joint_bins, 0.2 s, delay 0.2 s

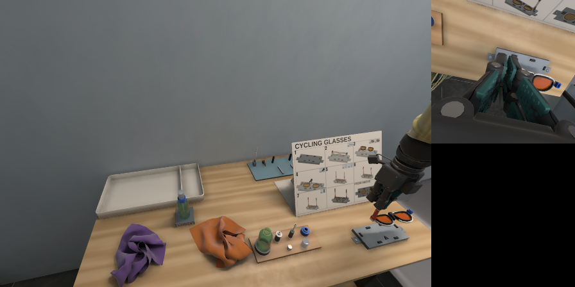R joints 151 4 -31 122 21 -30 -62, 558 -484 176, 2 -2 -100, 26 -97 3, 3. Torso joints 612. Base. Camera 137 8 677, 81 7 -59, 9 -100 0

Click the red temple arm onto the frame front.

126 130 129 128 128 131 128 0 128 128 128 128
